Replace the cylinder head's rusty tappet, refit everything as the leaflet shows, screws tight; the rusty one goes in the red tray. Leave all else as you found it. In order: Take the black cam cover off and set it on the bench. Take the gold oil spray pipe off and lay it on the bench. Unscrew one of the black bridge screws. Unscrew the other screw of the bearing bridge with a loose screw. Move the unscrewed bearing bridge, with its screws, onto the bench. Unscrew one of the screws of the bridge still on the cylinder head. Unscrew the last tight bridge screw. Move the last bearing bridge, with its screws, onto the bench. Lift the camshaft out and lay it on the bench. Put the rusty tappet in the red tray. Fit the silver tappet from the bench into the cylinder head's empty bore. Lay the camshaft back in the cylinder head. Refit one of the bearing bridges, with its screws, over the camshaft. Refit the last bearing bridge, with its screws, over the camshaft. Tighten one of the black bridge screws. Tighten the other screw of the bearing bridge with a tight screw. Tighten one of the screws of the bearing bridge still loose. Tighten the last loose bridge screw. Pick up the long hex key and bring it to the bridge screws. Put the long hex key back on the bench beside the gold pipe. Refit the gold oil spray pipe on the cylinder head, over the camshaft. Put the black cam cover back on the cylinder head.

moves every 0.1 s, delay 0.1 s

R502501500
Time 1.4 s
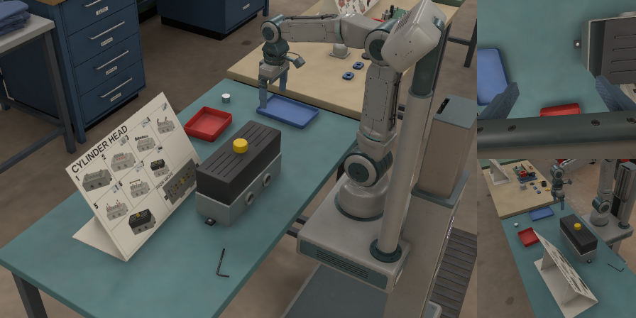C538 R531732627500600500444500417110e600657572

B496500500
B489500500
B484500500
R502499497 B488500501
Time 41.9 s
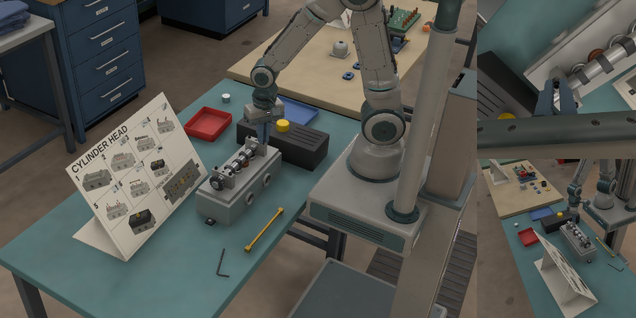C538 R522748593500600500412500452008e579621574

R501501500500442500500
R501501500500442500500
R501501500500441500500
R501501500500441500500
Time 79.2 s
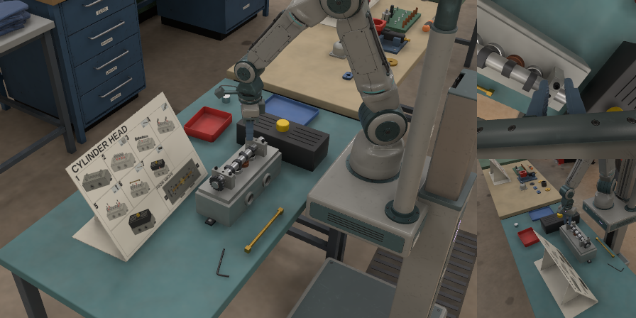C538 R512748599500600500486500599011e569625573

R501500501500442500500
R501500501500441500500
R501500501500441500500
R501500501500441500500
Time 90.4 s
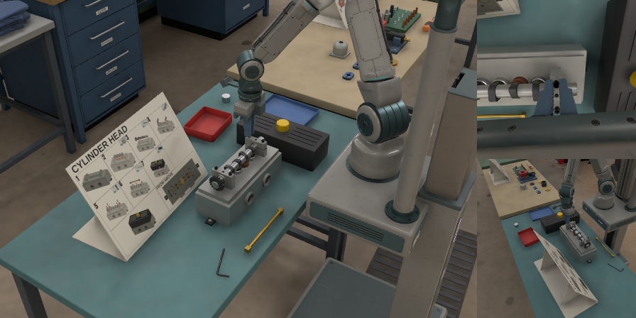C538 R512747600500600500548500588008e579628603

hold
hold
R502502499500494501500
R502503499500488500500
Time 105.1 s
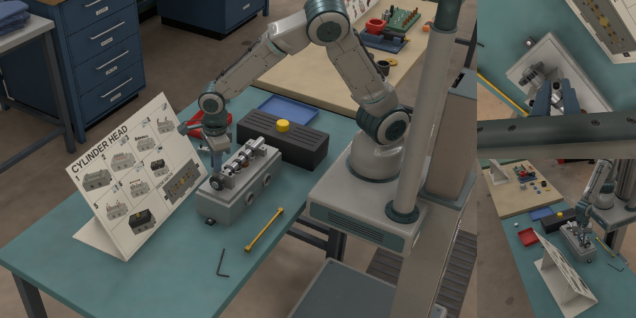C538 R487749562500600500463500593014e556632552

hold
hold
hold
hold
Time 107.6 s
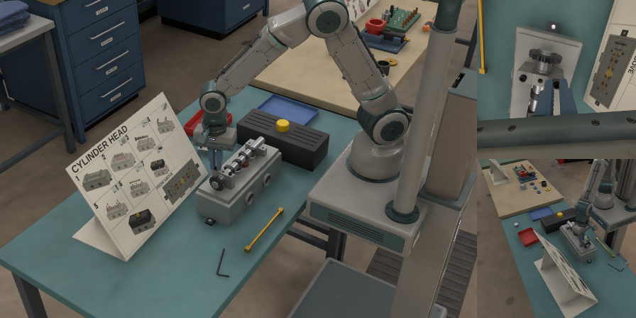C538 R487748562500600500401500516008e556631560

R501500501500442501500
R501500501500441501500
R501500501500441500500
R501500501500441500500
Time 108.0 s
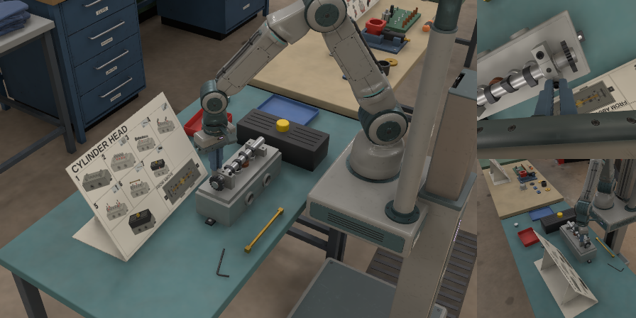C538 R487748562500600500426500433008e556631567

R500500502500442500500
R500500502500442501500
R500500502500441501500
R500500501500441501500
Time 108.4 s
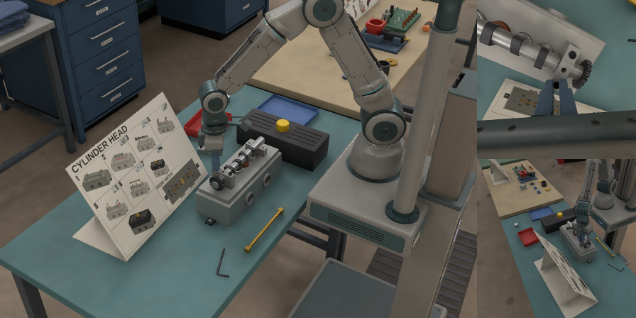C538 R487748562500600500505500400008e555631573

R500499501500442501500
R500499501500442501500
R500499502500441501500
R500499502500441501500
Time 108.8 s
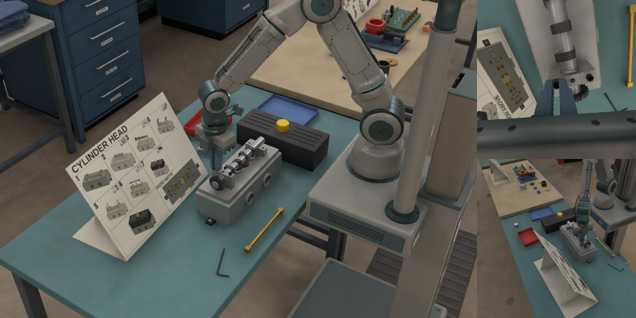C538 R487748562500600500581499441008e555632580

R500499502500441501500
R500499502500442501500
R500499502500442501500
R500499502500441501500
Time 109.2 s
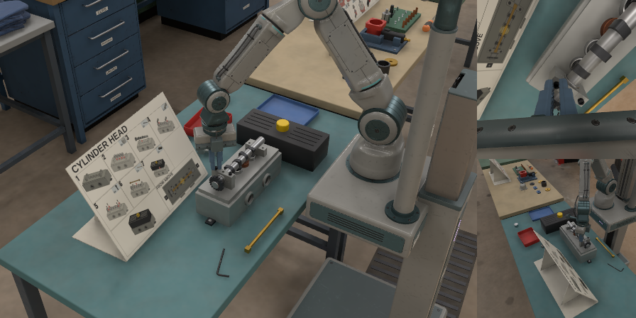C538 R487748562501600500596499526008e554634588

R500499502500449501500
R500499502500491501500
R500499502500535501514
R500499502501555500500
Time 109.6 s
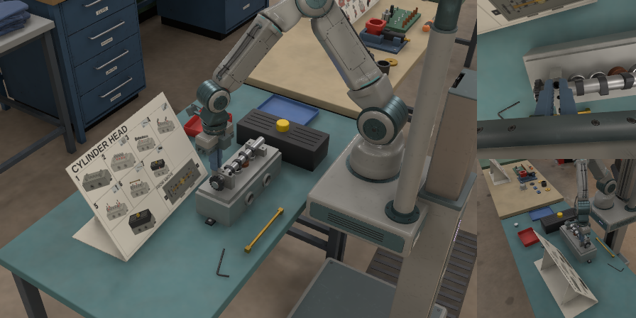C538 R487748562501600499566500575008e553637594

R501500501501560500500
R502501500500560500500
R503500499500559500500
R502499500500558500500
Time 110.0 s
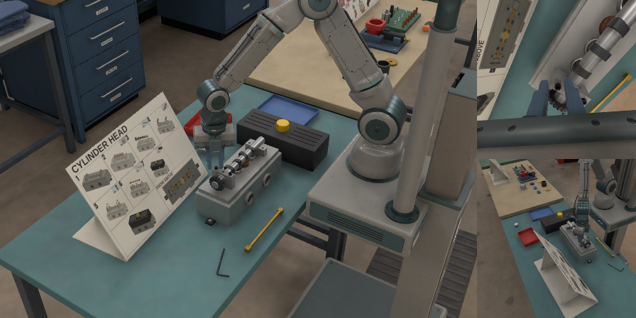C538 R487748563500600500600500498022e554634586

R502499499500558500500
R502499500500559500500
R502499501500559500500
R502500501500559500500
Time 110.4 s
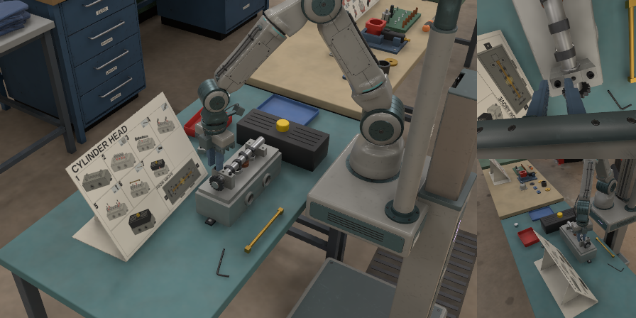C538 R487748562500600500561500421022e555632578

R502500500500559500500
R502500500500558500500
R502500500500558500500
R501501500500559500500
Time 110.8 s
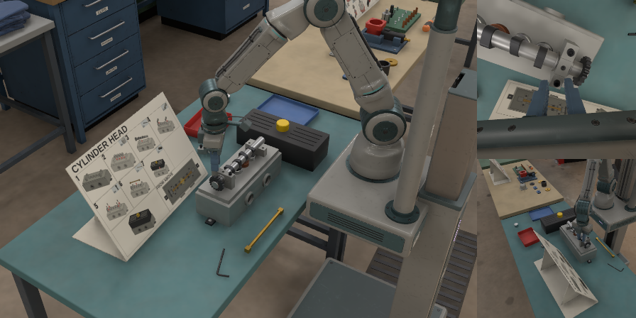C538 R487747562500600500477500403022e556631571

R501501501500559500500
R502501501500558500500
R502500500500558500500
R502500500500559500500
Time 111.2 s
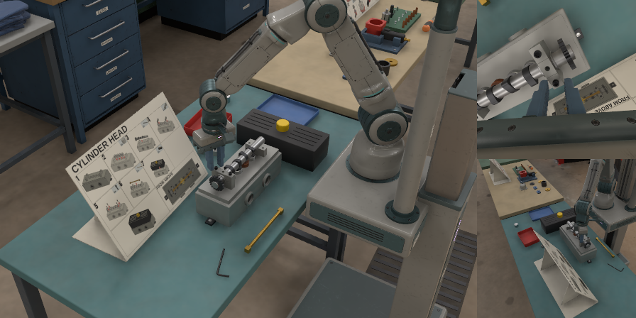C538 R487748563500600500410500457022e556631565

R502500500500559500500
R502501500500558500500
R502502500500558500500
R502502500500559500500
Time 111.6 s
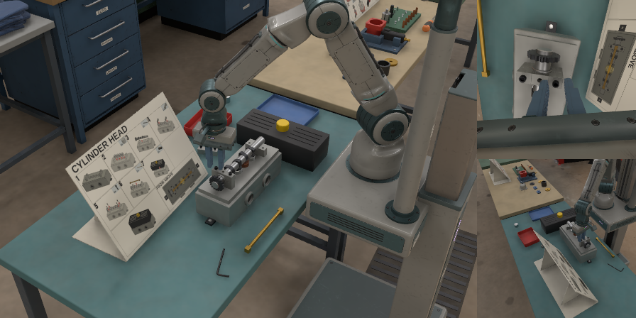C538 R487748562501600500410501543022e556631558

R502502500500555500500
R501501500501534501500
hold
R502500501500501500500
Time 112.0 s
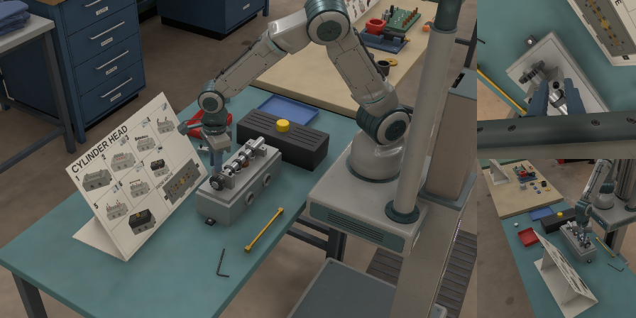C538 R487748562500600500462500593022e556632552

R502500501
hold
R502500500500496500478
R502500500500475500500
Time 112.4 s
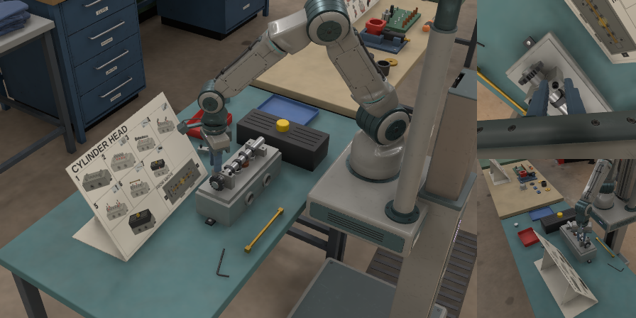C538 R487748563500600500463500593022e556632553

R501500500500453501500
R501500501500443501500
R501500501500442500500
R501500501500442500500
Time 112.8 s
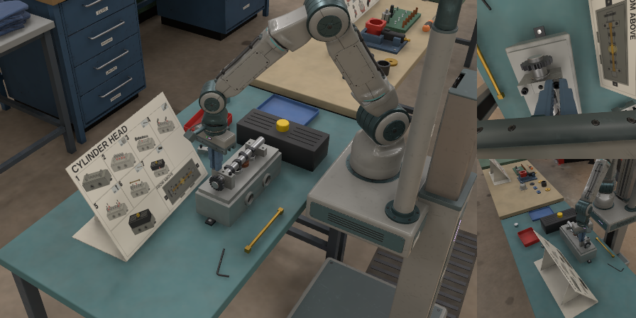C538 R487748562500600500418500557008e556631557

R501500501500441500500
R501500501500441500500
R501500501499441500500
R501500501499441500500
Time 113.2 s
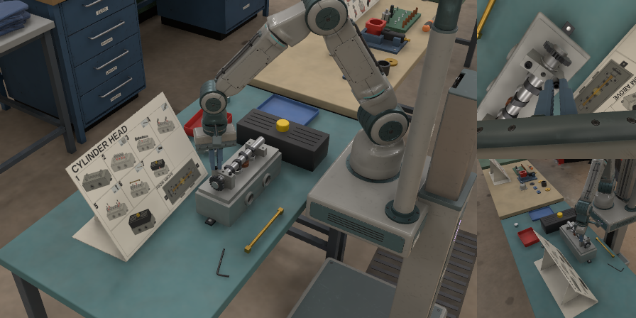C538 R487748562500600500404500472008e556631563

R501500502500442501500
R500500502500442501500
R500500502500441501500
R500500501500441501500
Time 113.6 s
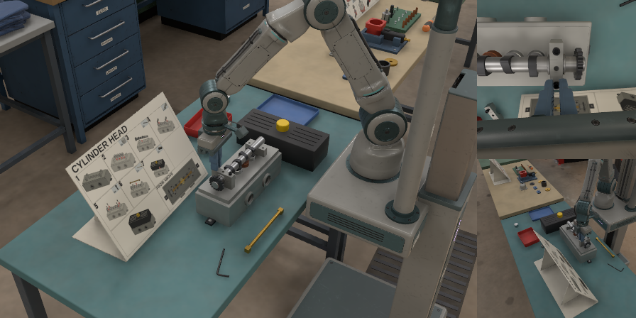C538 R487748562500600500462500408008e556631570

R500500501500442501500
R500499501500442501500
R500499502500441501500
R500499502500441501500
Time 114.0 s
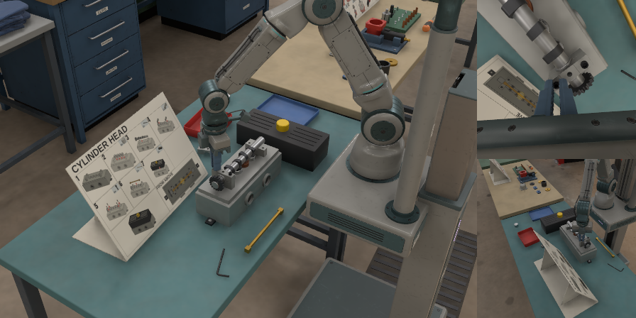C538 R487748562500600500548499412008e555632577

R500499502500441501500
R500499502500442501500
R500499502500442501500
R500499502500441501500
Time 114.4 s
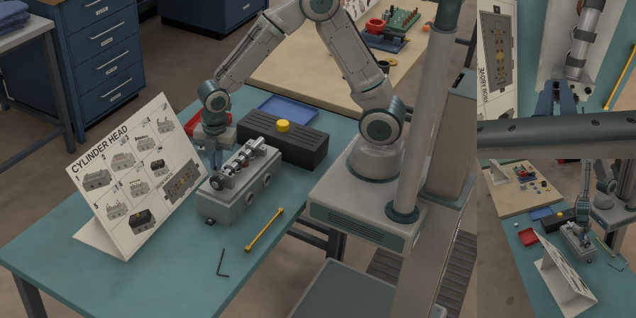C538 R487748562501600499598499482008e555633584

R500499502500441501500
R500499502500442501500
R500499502500450501500
R500499502500491501500
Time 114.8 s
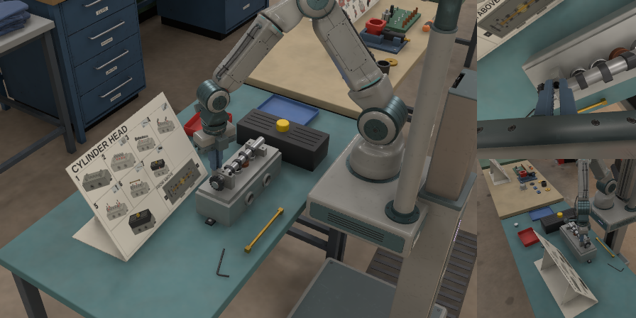C538 R487748562501600500576499565008e553636592

R500499502500535501514
R500499502501555501500
R502500500501559500500
R503500499500559500500
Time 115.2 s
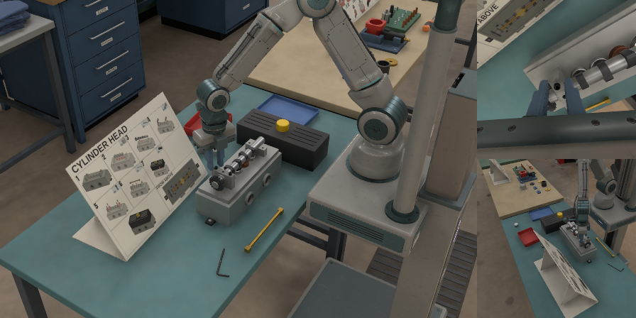C538 R487748563500600500591500542022e554635590

R502500500500559500500
R502500500500559500500
R502500499500559500500
R502499500500558500500
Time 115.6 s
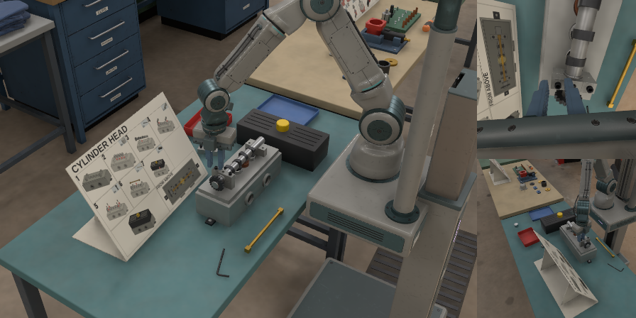C538 R487748563500600500589500455022e555632581

R501499501500558500500
R501499501500559500500
R502500500500559500500
R502500500500558500500
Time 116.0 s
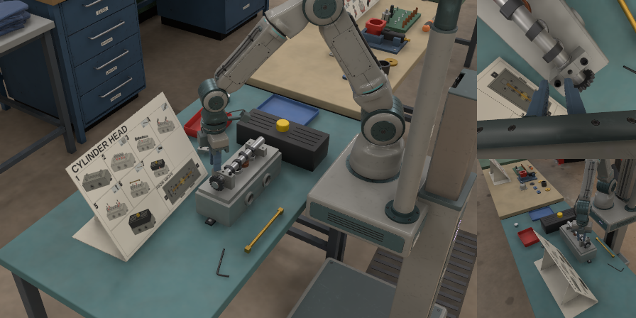C538 R487747562500600500521500402022e556631574

R502500501500558500500
R502500501500559500500
R502501500500559500500
R502501500500558500500
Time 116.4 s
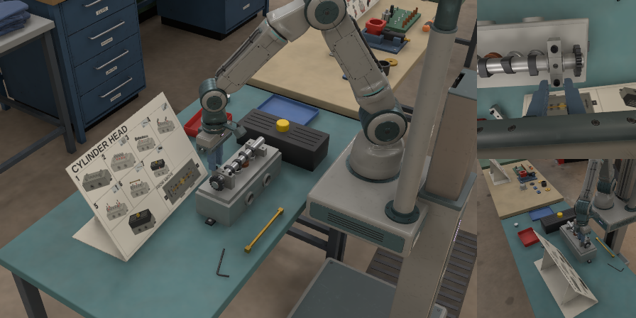C538 R487747563500600500437500422022e556631568

R502501500500558500500
R502500500500559500500
R502500500500559500500
R501501500500559500500
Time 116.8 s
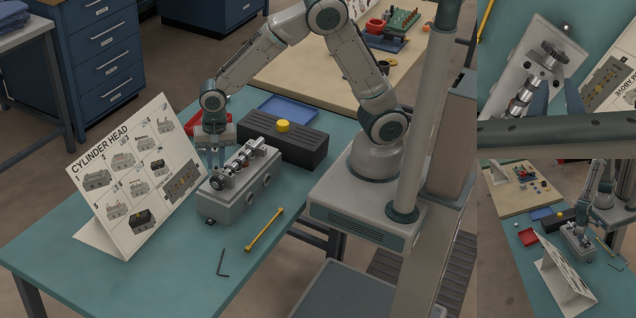C538 R487747562500600500400500500022e557631562

R502502500500559500500
R502502500500558500500
R502501501501554500500
R501501501501534500500
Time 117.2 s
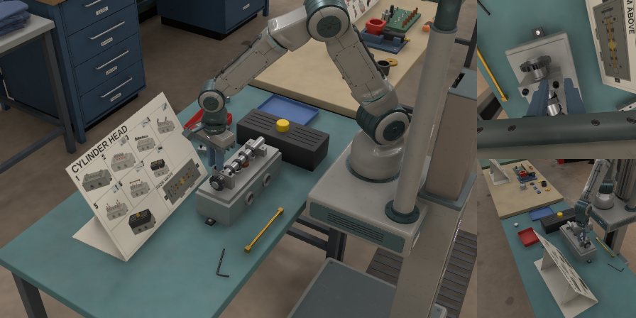C538 R487748562500600499437501578022e557632555

R501501500500512501500
hold
hold
R502500499500475500478
